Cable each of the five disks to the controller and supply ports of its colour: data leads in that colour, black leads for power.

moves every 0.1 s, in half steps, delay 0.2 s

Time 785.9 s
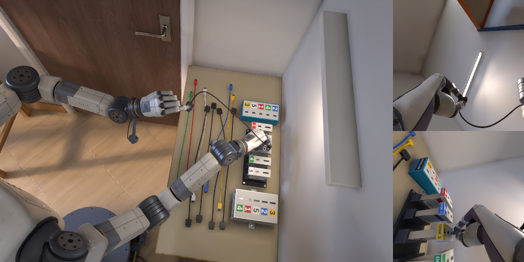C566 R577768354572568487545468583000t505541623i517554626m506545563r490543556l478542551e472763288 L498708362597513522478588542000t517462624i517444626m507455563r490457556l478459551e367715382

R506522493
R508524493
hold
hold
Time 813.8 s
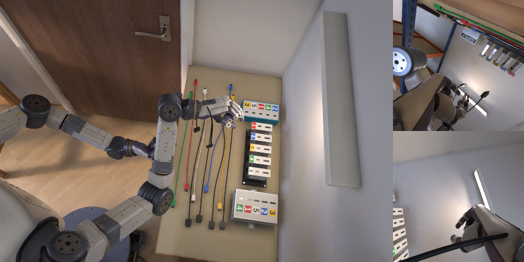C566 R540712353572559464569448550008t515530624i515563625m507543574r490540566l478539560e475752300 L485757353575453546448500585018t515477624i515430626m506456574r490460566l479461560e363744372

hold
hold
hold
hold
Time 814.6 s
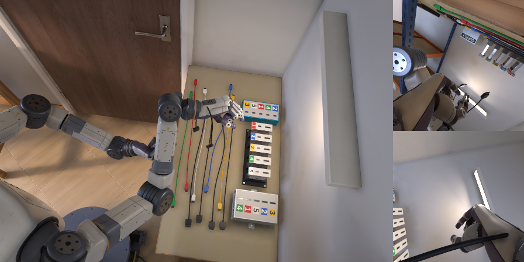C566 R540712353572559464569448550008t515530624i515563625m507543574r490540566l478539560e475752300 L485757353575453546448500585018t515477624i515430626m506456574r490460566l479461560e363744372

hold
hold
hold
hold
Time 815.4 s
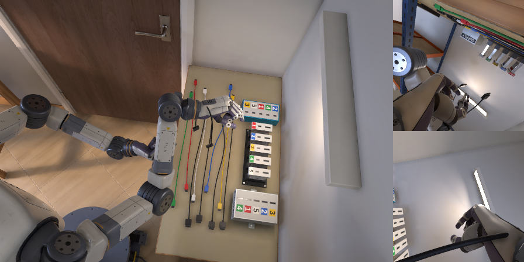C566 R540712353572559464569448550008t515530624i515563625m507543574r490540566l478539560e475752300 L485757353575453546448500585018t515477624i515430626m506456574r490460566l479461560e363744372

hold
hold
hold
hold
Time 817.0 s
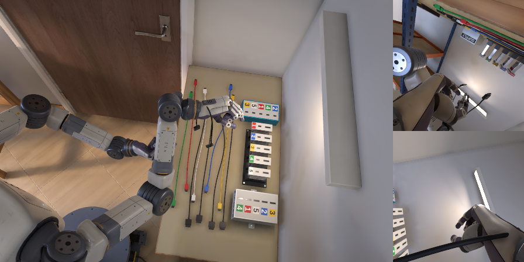C566 R539712353572559464569448550008t515530624i515563625m507543574r490540566l478539560e475752300 L486758354575453545449501586018t515477624i515430626m506456574r490460566l479461560e366743371

L559518531502508495500e563506452
L560510533502508495500e562514439
L557502531e563510437
L552496529500502500500e563498437
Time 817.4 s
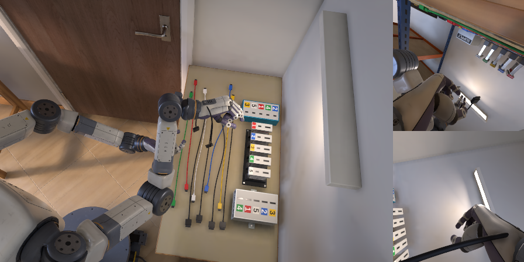C566 R540713353572559463569448550008t515530624i515563625m507543574r490540566l478539560e475752300 L497761359576449541453501588018t515477624i515430626m506456574r490460566l479461560e378744362

L538492520500502500500e551494450
L525492514
hold
hold
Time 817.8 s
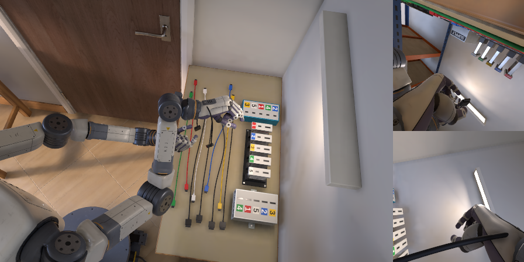C566 R540712353572559464569448550008t515530624i515563625m507543574r490540566l478539560e475752300 L506760364576448538456501590018t515477624i515430626m506456574r490460566l479461560e389743351

L501500502
Lt500496500i500506500
hold
Lt499496500i500506500
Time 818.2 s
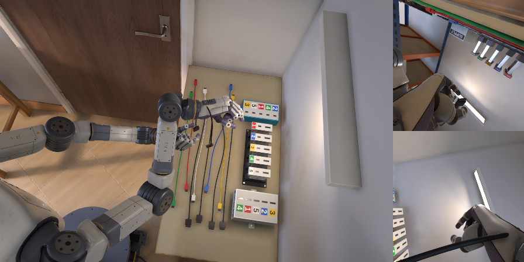C566 R540712353572559464569448550008t515530624i515563625m507543574r490540566l478539560e475752300 L507760365576448539456502590018t515476624i515430626m506456574r490460566l479461560e390743350

L498500501t500497500i501506500
Lt500497500i501506500
Lt500497500i501506500
Lt500496500i500506500
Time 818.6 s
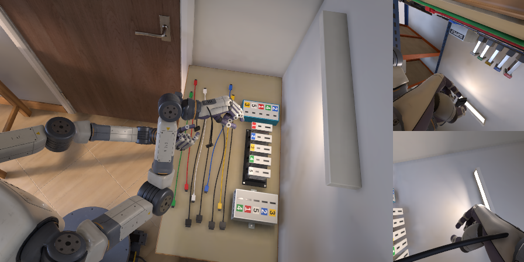C566 R540712353572559464569448550008t515530624i515563625m507543574r490540566l478539560e475752300 L507760365576448539456502590009t515472624i516438626m506456574r490460566l479461560e389743351

Lt500496500i500506500
Lt500496500i501506499
Lt500496500i501505499
Lt500496499i501506498
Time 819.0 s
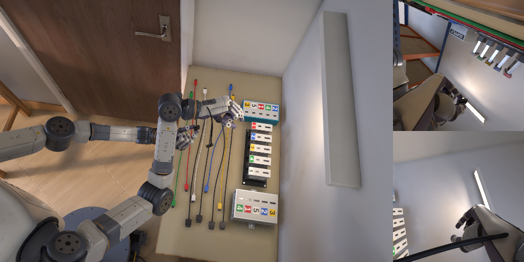C566 R540712353572559464569448550008t515530624i515563625m507543574r490540566l478539560e475752300 L507760365576448539456502590002t515468624i516445626m506456574r490460566l479461560e389743351

Lt501488496i502513495m500500498r500500498l500500498
Lt502480493i504521491m500500497r500500497
Lt502478492i504522490m500500497l501500497
Li504522490m500500497r500500497
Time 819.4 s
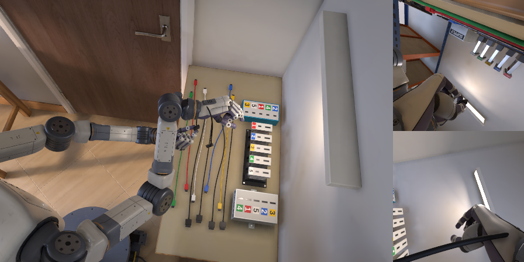C566 R540712353572559464569448550008t515530624i515563625m507543574r490540566l478539560e475752300 L507760365576448539456502590000t515466624i516447626m506456573r490460565l479461559e389743351

Lm500500497r500500497l501499498
Lm500500497l500500498
Lt503478491m500500497r500500497l500500498
hold
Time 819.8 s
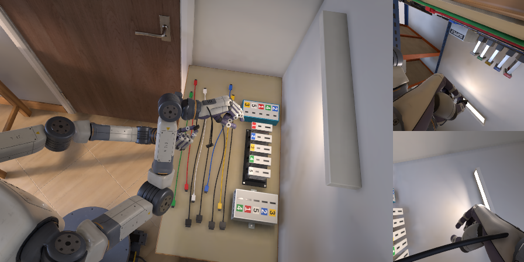C566 R540712353572559464569448550008t515530624i515563625m507543574r490540566l478539560e475752300 L507760365576448539456502590000t515466624i517448626m507456569r490460561l479460556e389743351

Lm500500497r500499497l500499498
hold
hold
R497502497 L497496508497502503500t504479492m500499498r499499498l500499498
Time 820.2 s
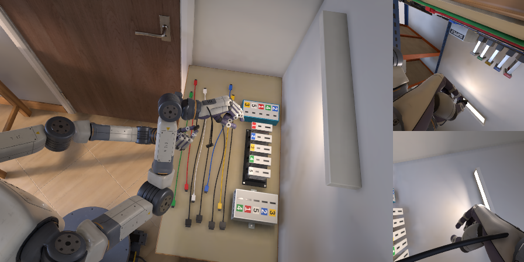C566 R540712353572559464569448550008t515530624i515563625m507543574r490540566l478539560e475752300 L507760365576448539456502590000t514465624i517448626m507456565r491459558l479460553e389743351

R493502492500498500500 L491490514493504505500
R489504487500496500500 L482484524492506507500
R488504485500496500500 L479482528488508509500r500498499
R487506484500496500500 L476478533487510510500
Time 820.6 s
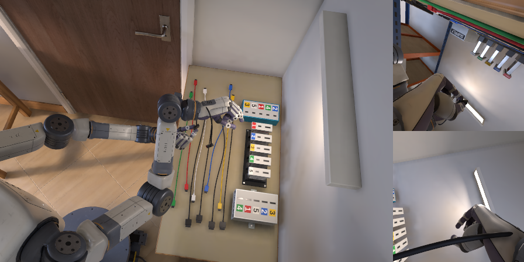C566 R539713352572559464568447551008t515530624i515563625m507543574r490540566l478539560e475754298 L506759366578451539457503590000t515465624i517448626m507455563r490458556l478458551e386741357

R486506480500496500500 L475474535483512511500e460476552
R482510477500494500500 L472468539480514514500
R480512476500494500500 L470464539478516515500
R478516476500494500500 L468460538476518516500
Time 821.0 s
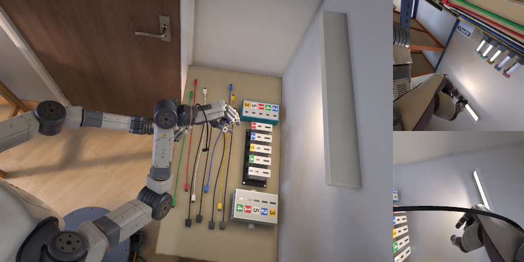C566 R536714348573559467567447553008t515530624i515563625m507543574r490540566l478539560e474757295 L502755373584461538463510592000t515465624i517448626m507455563r490457556l478458551e378736368

R479518478500494500500 L469460536473518515500t505479492
R479520478498494501500 L469456531473516513500
R481522479498496501500 L471454524473516513500
R482524481501496502500 L473450519470518512500
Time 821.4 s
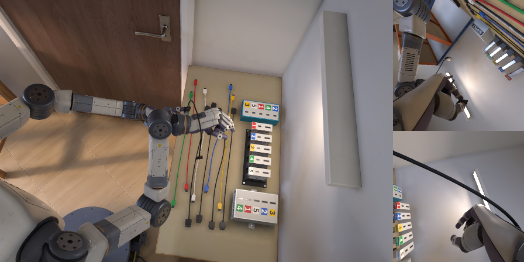C566 R532717344575559470564447556008t515530624i515563625m507543574r490540566l478539560e472762289 L496747380592477533472522593000t515465624i517448626m507455563r490457556l478458551e370726378

R483526485501496502500 L475450514468518510500
R484530487500496500500 L479450506468516510500
R486534491 L479450502469514508500
R489534494500498500500 L483450494468514506500
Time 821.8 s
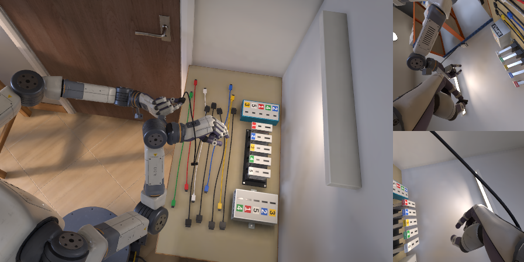C566 R528722340576559472562448558008t515530624i515563625m507543574r490540566l478539560e470767284 L491738384596491525480540590000t515466624i517448626m507455563r490457556l478458551e365716383

R490534497e493514477 L483448489468514506500
R492534501 L486446482467514504500
R494534502 L489448476467512502500
R496536506 L493448471467510502500
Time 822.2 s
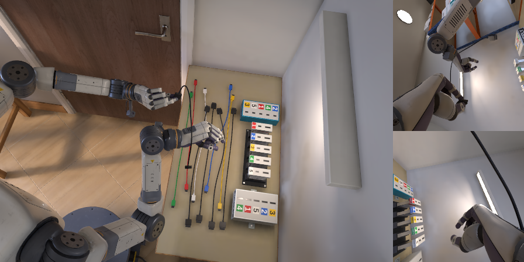C566 R526729339576559473562447559008t515530624i515563625m507543574r490540566l478539560e468770279 L487728382599501517486558580000t515466624i517448626m507455563r490457556l478458551e361710386

R497536508 L492448469467510502500
R499536509500502500500 L494448464468510500500
R499534509 L496452461468510500500
R500534511500502500500 L497454460468510500500
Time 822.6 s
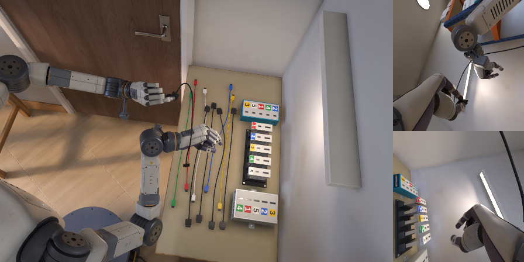C566 R525736341576559473562448559008t515530624i515563625m507543574r490540566l478539560e465773276 L485718376599506508490575565000t515466624i517448626m507455563r490457556l478458551e358707388

R501534513500502500500 L497454460467510498500t506479492
R503534514500504500500 L500456457467508498500
R503534514 L502458454466508496500
R503532514500502500500 L501460452466508496500
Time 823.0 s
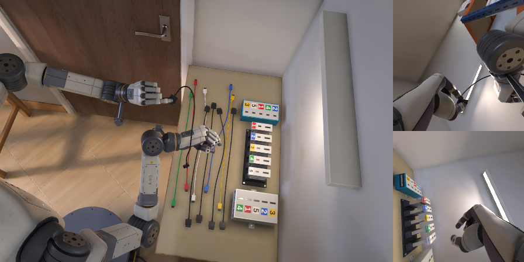C566 R525743343576559472563447557008t515530624i515563625m507543574r490540566l478539560e463774275 L485708367600506500494588547000t516466624i517448626m507455563r490457556l478458551e357708388

R503532514500504500500 L503462452466510496500
R504532516 L505462451466508496500
R505530518500504500500 L505464451468508495500
R505532518 L506466448468508495500
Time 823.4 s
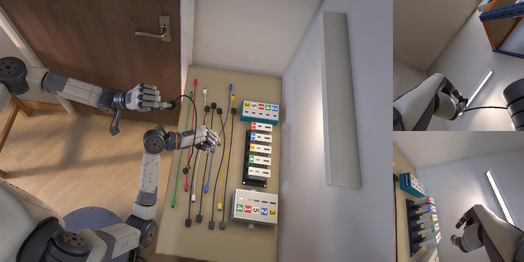C566 R526750345575559470564447556008t515530624i515563625m507543574r490540566l478539560e461775276 L485700357600504493498597525000t518466624i517448626m507455563r490457556l478458551e359713387

R507532517500504500500 L506466448467508493500t501478492
R507532517500504500500e503496507 L509468445467508493500
R507530519500504500500e516490507 L509470445467506493500
R507530519500504500500e525488503 L510472443467506493500
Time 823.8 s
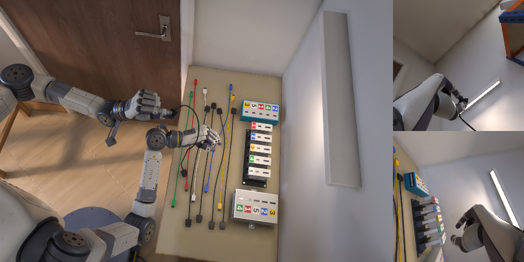C566 R527756349574559468566448554008t515530624i515563625m507543574r490540566l478539560e460775277 L486693347599498487502600502000t518466624i517448626m507455563r490457556l478458551e364719383

R507528519501504502500e517490506 L509474445467506493500
R507526517501504502500 L508474450472506494500
R506524515 L508478454474506495500
R505522513500502500500 L507480458476504494500e537504475
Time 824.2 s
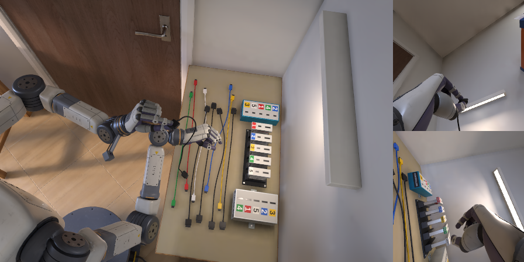C566 R528762353573559466567448552008t515530624i515563625m507543574r490540566l478539560e463773279 L488687335598491484505598480000t518465624i517448626m507455563r490457556l478458551e372725377

R504518511500502500500 L508484460481504495500e534486483
R504516511500502500500 L508488467483504496500e530476488
R504512509500502500500 L505490474486502497500e524486489
R503510507 L504492481490500497500e517496489
